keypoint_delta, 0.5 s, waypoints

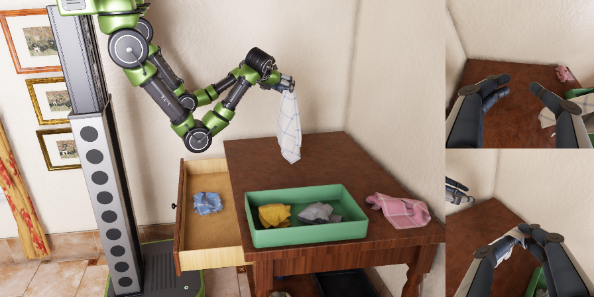R 248 378 1310, 79 48 37, 59 -43 -68, 0, tips 0 -4 145, 12 6 148, -12 0 146. L 283 467 1528, 85 49 -20, -12 -18 -98, 31, tips 0 25 146, 12 -23 147, -12 -24 146. Base. Camera 1542, -2 43 90, 100 5 0

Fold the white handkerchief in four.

R505488501t500531479i500472484m500477486 L455541503501455465523452470t500500500i500500500m500501500 B500500500
